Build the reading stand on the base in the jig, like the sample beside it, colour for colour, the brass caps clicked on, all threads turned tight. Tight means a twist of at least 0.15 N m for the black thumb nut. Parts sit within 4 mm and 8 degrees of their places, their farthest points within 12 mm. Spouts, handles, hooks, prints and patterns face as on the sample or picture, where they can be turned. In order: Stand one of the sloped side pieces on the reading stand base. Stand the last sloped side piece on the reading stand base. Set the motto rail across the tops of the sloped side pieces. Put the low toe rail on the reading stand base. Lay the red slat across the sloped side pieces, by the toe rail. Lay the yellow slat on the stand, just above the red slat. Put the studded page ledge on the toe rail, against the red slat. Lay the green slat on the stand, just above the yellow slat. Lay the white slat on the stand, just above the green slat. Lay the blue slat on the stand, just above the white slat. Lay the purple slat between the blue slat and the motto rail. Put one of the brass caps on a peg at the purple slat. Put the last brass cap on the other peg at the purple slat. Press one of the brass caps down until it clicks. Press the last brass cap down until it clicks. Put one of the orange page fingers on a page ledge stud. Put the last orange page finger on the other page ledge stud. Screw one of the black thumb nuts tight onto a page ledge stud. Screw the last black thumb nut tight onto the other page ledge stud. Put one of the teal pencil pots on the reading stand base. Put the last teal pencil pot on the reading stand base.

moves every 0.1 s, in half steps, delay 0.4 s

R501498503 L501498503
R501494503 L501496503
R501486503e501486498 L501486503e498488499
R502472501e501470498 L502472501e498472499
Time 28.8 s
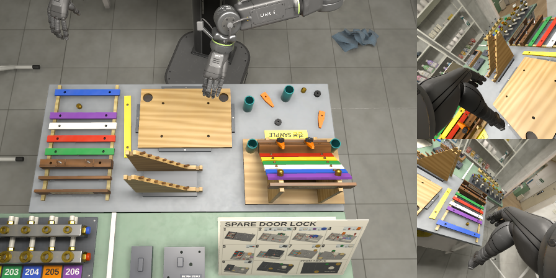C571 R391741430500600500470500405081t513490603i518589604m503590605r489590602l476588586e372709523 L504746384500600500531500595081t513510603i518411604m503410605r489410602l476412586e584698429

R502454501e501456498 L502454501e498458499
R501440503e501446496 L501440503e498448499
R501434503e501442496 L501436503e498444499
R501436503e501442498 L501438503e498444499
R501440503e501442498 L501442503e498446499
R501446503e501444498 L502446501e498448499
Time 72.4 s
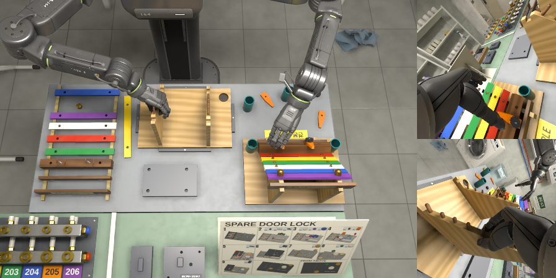C571 R461769368498595469600503502008t513526605i517546606m505546604r490563602l477565592e368713399 L557759348500599490555508583081t513510603i518411604m503410605r489410602l476412586e590715442

hold
hold
R497498501503500499500
R497498501504502499500
hold
hold
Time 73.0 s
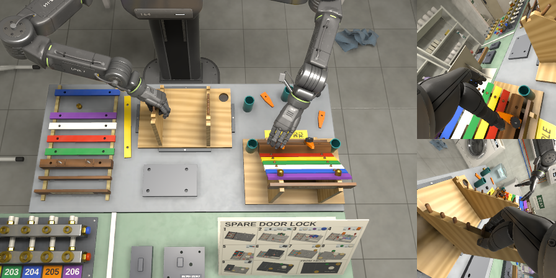C571 R461769368498595468600503502008t513526605i517546606m505546604r490563602l477565592e368713399 L557759348500599490555508583081t513510603i518411604m503410605r489410602l476412586e590715442

hold
hold
hold
hold
R499500504
R499502504
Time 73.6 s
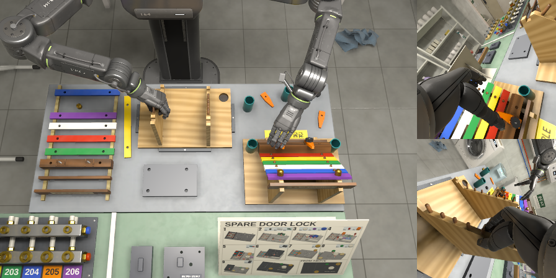C571 R461769368498595470600503502008t513526605i517546606m505546604r490563602l477565592e368713399 L557759348500599490555508583081t513510603i518411604m503410605r489410602l476412586e590715442

R499506504
R499506504
R499506502
R499504502
R497504501
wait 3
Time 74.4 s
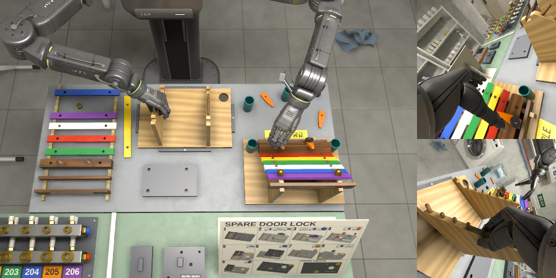C571 R461770368498595470600503502008t513526605i517546606m505546604r490563602l477565592e368714399 L557759348500599490555508583081t513510603i518411604m503410605r489410602l476412586e590715442

hold
Rt501518494m498498499r500494500l500494500
R499496504t504533484i499482491m498494497r500488500l500488500
Rt506544472i498475486m499489494r500484500l500484500
Rt506543473r500484500l500484500
Rt506541474i498474485m501487493
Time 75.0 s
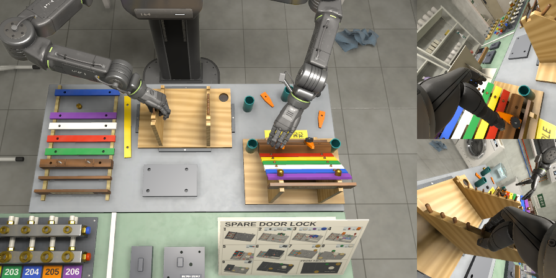C571 R461771368498595470600503502009t513526605i517546606m505547605r490561602l477563592e368714399 L557759348500599490555508583081t513510603i518411604m503410605r489410602l476412586e590715442

R497500501i498473485r501492496
R497502501t506542473r501490495l502497499
R499506502
R499508502i498475486r501493497l501497499
R499510502
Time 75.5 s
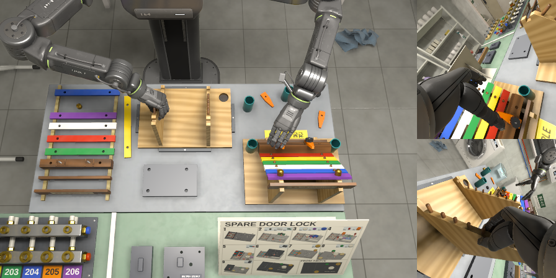C571 R461771368498595470600503502007t513527605i518546606m502546604r489546604l476546592e368714399 L557759348500599490555508583081t513510603i518411604m503410605r489410602l476412586e590715442

R499510502
R499508504
R499508504
R497508503
R497510501
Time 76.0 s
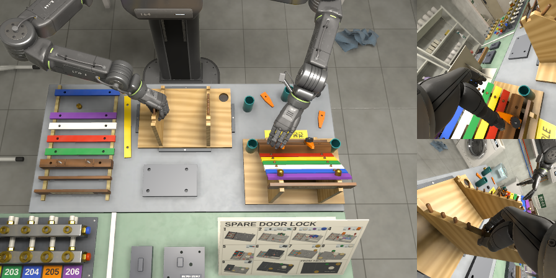C571 R461772368498595470600503502007t513526605i518546606m501546604r489546603l476545592e368715398 L557759348500599490555508583081t513510603i518411604m503410605r489410602l476412586e590715442

R497512501
hold
R497514501
hold
R497512501
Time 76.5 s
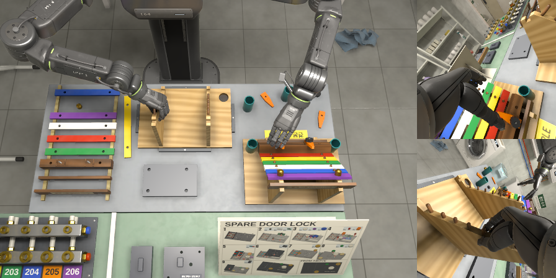C571 R461773368498595470600503502007t513526605i518545606m501546604r489546603l476545592e368716398 L557759348500599490555508583081t513510603i518411604m503410605r489410602l476412586e590715442

R497510501
R497506501t506543473m503488493l500498499
R497502501
R497498501
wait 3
R497502501t503536483i499481491m503489495r501495498
Rt500513496i499493497m501497498r500498499l500499500
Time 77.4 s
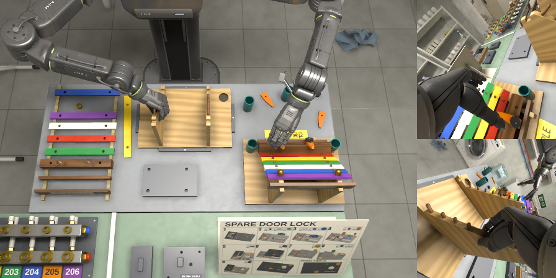C571 R461773368498595470600503502007t512526605i518545606m501545604r489546603l475545592e369716398 L557759348500599490555508583081t513510603i518411604m503410605r489410602l476412586e590715442

Rt500499500i501500500m499500500r500501500l500501500
R497500501t500499500i501501500m499501500l500502500
R497496501501500498500t500499500i501502500m499502500r500502500
R498488506t500499500i500503500m499503500r500503500l500503500
R499470510t500497499i500507500m499506500r500508500l499507500
R499452516t500495499i500510499m500509500r500509500l500510500
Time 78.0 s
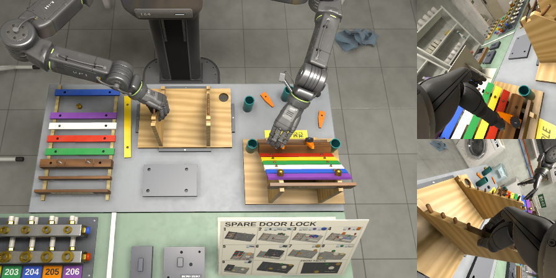C571 R461773368498595470600503502011t512523605i517546606m501546604r489546603l475545592e368716398 L557759348500599490555508583081t513510603i518411604m503410605r489410602l476412586e590715442

R496428526t500498500m502508501r501506499l501510500e489458513
R489410534i500505500r500505499l501507500
R473398533t501501500m502502501r501503499l501504500
R452400525r500502500
R434426496t500501500
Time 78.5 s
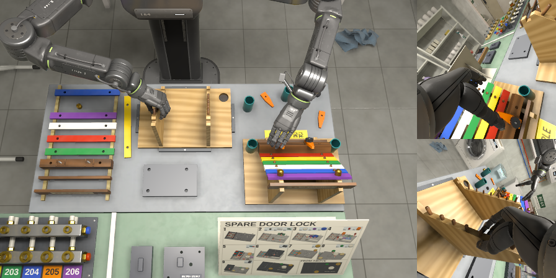C571 R461770369498596470600502502021t512520604i518553605m500553604r489553603l475553592e368714399 L557759348500599490555508583081t513510603i518411604m503410605r489410602l476412586e590715442

R425456466l501500500
R428492437
R438518424e482522511
R452532426
R466534437
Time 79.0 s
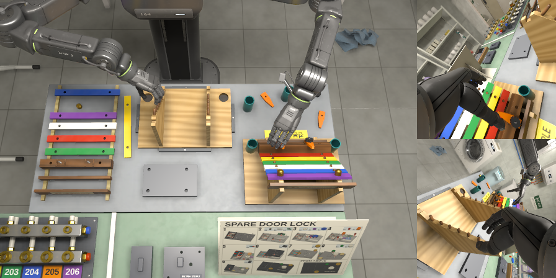C571 R454752373498595470600502502026t513520605i518558605m503558605r489558602l476560592e360707407 L557759348500599490555508583081t513510603i518411604m503410605r489410602l476412586e590715442

R478528455
R488518473
hold
hold
R498500499
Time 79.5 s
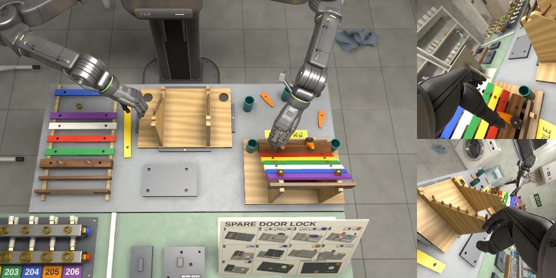C571 R444754360499596471600502502025t512521605i518558605m503558605r489558602l477560592e358711408 L557759347500599490555508583081t513510603i518411604m503410605r489410602l476412586e590715442

hold
hold
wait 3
Rt500497500i500504501m500502500r500499500
Rt500488502i501514502m501510502r501489494l501495499
Rt500477500i502524500m501521501r502478480l504480490
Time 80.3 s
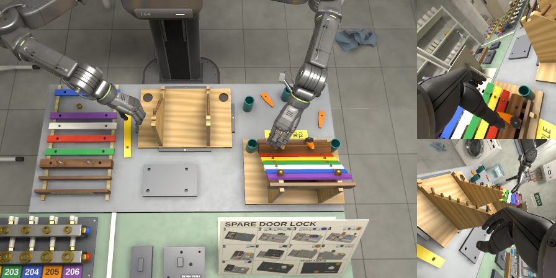C571 R443757356498596470600502502025t512521605i518558605m503558605r489558602l477560592e358712407 L557759348500599490555508583081t513510603i518411604m503410605r489410602l476412586e590715442

Rt500474498i502524498m502526500r502477463l505473474
Rt500481497i501517497m502521498r502487465l503480464
Rr501498476l501493472
Rr500500492l500500485
Rr500501496
R496500501t500507501i500497501m500497500l500501497
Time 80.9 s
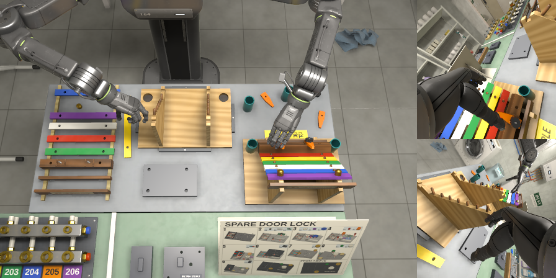C571 R443757356498596470600502502080t512494604i520587605m505585606r492532566l482532566e358712407 L557759348500599490555508583081t513510603i518411604m503410605r489410602l476412586e590715442

R489504494500502500500t500513501i500492501m500491500
R480508485501506498500t500515501i500489501m500488500r500500499
R465516472501514496500t500512500i500488500m500488500
R450522459502524492500t500512500i500489500m500488500
R442526452506534489500t500514500i500489500m500488500
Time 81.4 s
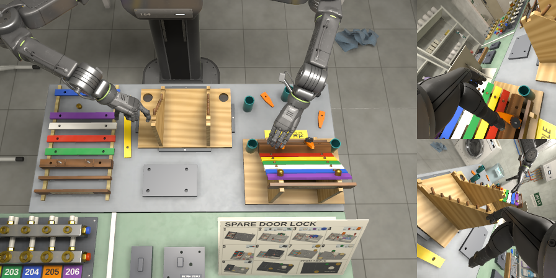C571 R442757356498596470600502502076t512497604i520585605m506585605r492534556l482533550e358712407 L557759348500599490555508583081t513510603i518411604m503410605r489410602l476412586e590715442

R439528447506544487500t500513500i500489500m500488500
R439528447509548486500t500505500i500489500m500488500
R439528447509550486500t500503500i500490500m500495500e488508513
R439528447508552488500t500503500i500494500m500495500
R441528448508552488500t501505499i500498499m500498499
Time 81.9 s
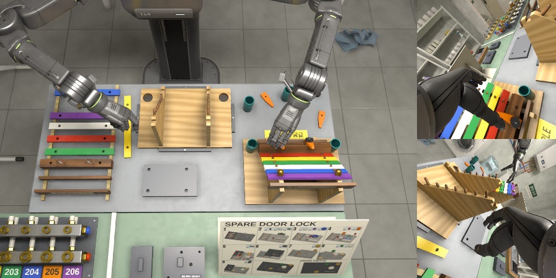C571 R435760349498596473599498488040t512516605i520568606m506568605r492534556l482533550e356715409 L557759348500599490555508583081t513510603i518411604m503410605r489410602l476412586e590715442

R441528448507552490500t502518495i499492498m499490497r500500498l501500499
R441528448507552490500t500503500i500498500m500499500r499500500l501500500
R440528450509552490500t501510497i500493499m500495499r500500499l500500499
R440528450509554490500t499491502i501503501m500503502r500500501l500500501
R439530449509554492500
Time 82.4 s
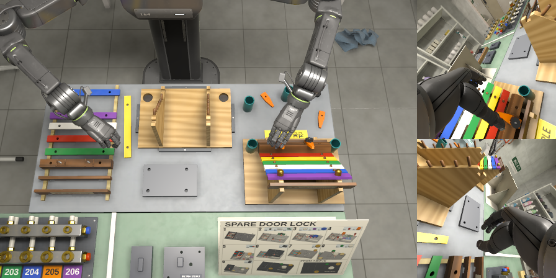C571 R424766339499598480589492455022t513523604i520557605m505557605r492534555l482533550e353717411 L557759348500599490555508583081t513510603i518411604m503410605r489410602l476412586e590715442

R441530448509554492500m500503501
R441530448508552494500
R443530448508552494500e519500481
R441530448508552494500
R441530448508554496500
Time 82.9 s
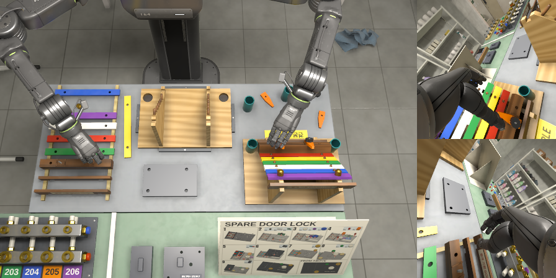C571 R412772328499599487567491427019t513524604i520555605m505556605r492533555l482533550e353719411 L557759348500599490555508583081t513510603i518411604m503410605r489410602l476412586e590715442

R442532450508554496500
R442532450509554499500
R444534451507550498500
R446536451507546498500
R449540457506538500500
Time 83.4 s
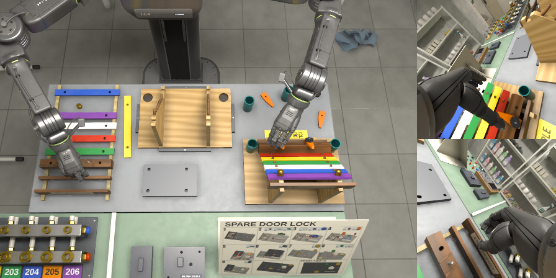C571 R401779318500600493537494407022t512522604i520556605m505556605r492533556l482533550e357720408 L557759348500599490555508583081t513510603i518411604m503410605r489410602l476412586e590715442

R456540461504528501500
R471536474
R485526487
R493516496
hold
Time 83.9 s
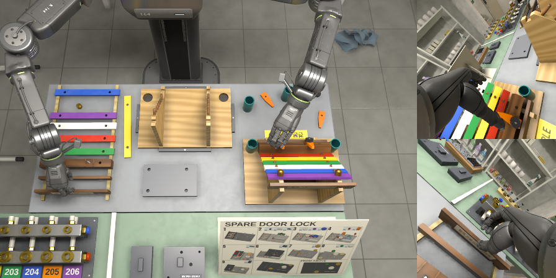C571 R389787308500600499505499400022t512522604i520556605m505556605r492533556l482533550e364724401 L557759348500599490555508583081t513510603i518411604m503410605r489410602l476412586e590715442

R499502502500500500500
hold
hold
hold
hold
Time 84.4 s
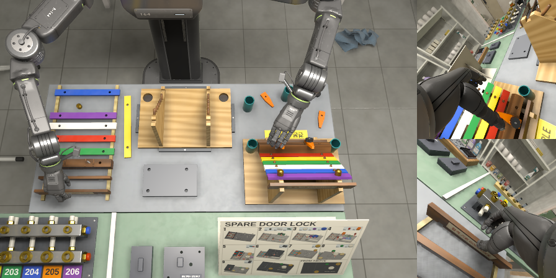C571 R387790306500600499502499400022t512522604i520556605m505556605r492533556l482533550e367726399 L557759348500599490555508583081t513510603i518411604m503410605r489410602l476412586e590715442

hold
R501498503
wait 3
R499504504
R499512504
R499522502
R499530502
R499534502
R499534502
R501530503
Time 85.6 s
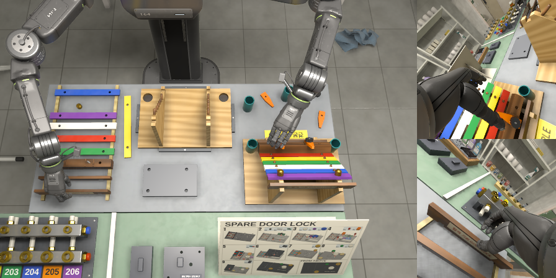C571 R388791306500600500502500400022t512522604i520556605m505556605r492533556l482533550e367727399 L557759348500599490555508583081t513510603i518411604m503410605r489410602l476412586e590715442

R499520502
hold
hold
hold
hold
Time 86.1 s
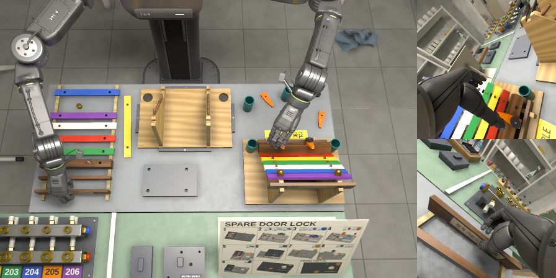C571 R388797306500600500502500400022t512522604i520556605m505556605r492533556l482533550e368730398 L557759348500599490555508583081t513510603i518411604m503410605r489410602l476412586e590715442

Rt501506500i497494500m498494500
Rt501509500i498492500m498491500
Ri498492500m499492500
Rt500504500
Rt500503500m500497500
Rt500505499i500496499m500495499
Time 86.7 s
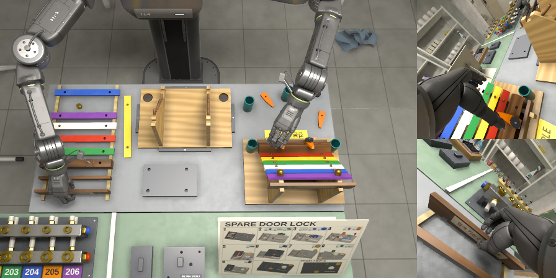C571 R388799305500600500502500400019t513523604i519555606m505555605r492533556l482533550e369731398 L557759348500599490555508583081t513510603i518411604m503410605r489410602l476412586e590715442

Rt500507498i500495498m500494498
Rt500509498i500494498
Rt500511497i500494498m500494497
Rt500513496m501495496
hold
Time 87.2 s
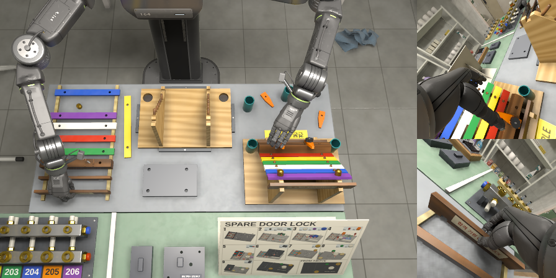C571 R388799305500600500502500400007t513528605i518548606m503548606r492533556l482533550e369731398 L557759348500599490555508583081t513510603i518411604m503410605r489410602l476412586e590715442

hold
R501494503e506490495
R503484505e501488496
R510466507e496478499
R524450512
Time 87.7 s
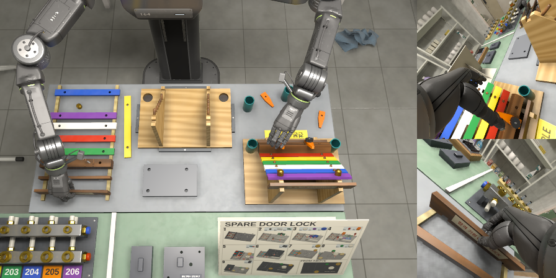C571 R388799305500600500502500400005t513529605i518547606m504547605r492533556l482533550e369731398 L557759348500599490555508583081t513510603i518411604m503410605r489410602l476412586e590715442

R554442521
R582440532
R601446540
R606452542e511464493
R597460537e516470490
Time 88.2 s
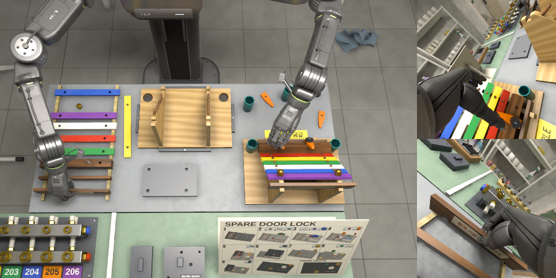C571 R390794306500600500502500400005t513529605i518547606m504547605r492533556l482533550e367726399 L557759348500599490555508583081t513510603i518411604m503410605r489410602l476412586e590715442

R580470532e518476489
R556480522
R535486515
hold
hold
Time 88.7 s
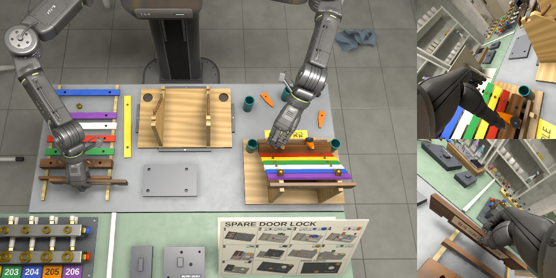C571 R407785312500600499502499400005t513529605i518547606m504547605r492533556l482533550e368720398 L557759348500599490555508583081t513510603i518411604m503410605r489410602l476412586e590715442

hold
hold
R499496502
R499490502e503494497 L499490504e497488495
R499478502e503480497 L499476504e497474495
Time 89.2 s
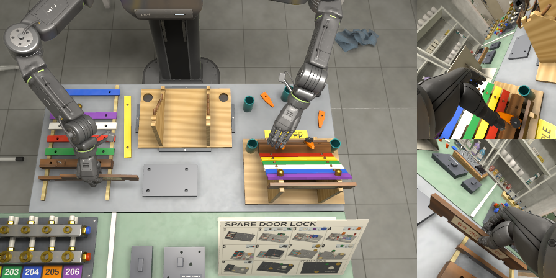C571 R414783315500600500502500400005t513529605i518547606m504547605r492533556l482533550e369718397 L557759348500599490555508583081t513510603i518411604m503410605r489410602l476412586e590715442

R499460502e503464499 L497460501500502500500e497460495
R499444504e503452499 L497444503e498452493
R499438504e501448498 L499438504e497448495
R499440504e503448499 L499440504e499446496
R499442502e503446499 L499442502e499444496
R497440501e503444499 L499440502e498438493
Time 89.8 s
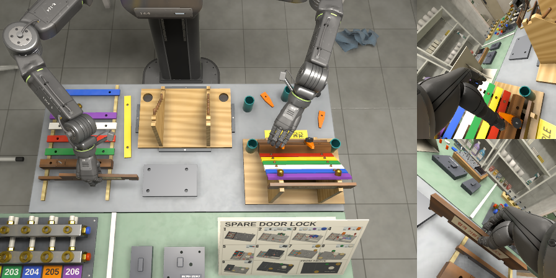C571 R415780315500600500502500400005t513529605i518547606m504547605r492533556l482533550e370716397 L557757348500599490555508583081t513510603i518411604m503410605r489410602l476412586e590712443

R497440501e503442497 L497440501e499438496
R499436502e503440499 L497436501e499438496
R499436504e503440499 L497436503e499438496
R499434504e503438499 L499434504e499436496
R499438504e503438497 L499438504e499436496
